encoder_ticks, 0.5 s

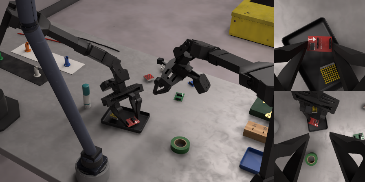R joints 52 5 100 22 55 132, 284 -78 164, -2 47 -88, 100 1 -2, 43. L joints 58 27 96 31 46 103, 256 11 21, -19 -41 -89, -91 42 0, 48. Camera -643 -467 905, 71 36 -60, 46 -89 1
2643,2102,3190,2300,2672,3555,43,2709,2360,3136,2405,2572,3221,48

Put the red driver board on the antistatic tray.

2643,2102,3190,2300,2672,3555,43,2709,2363,3137,2406,2576,3221,63
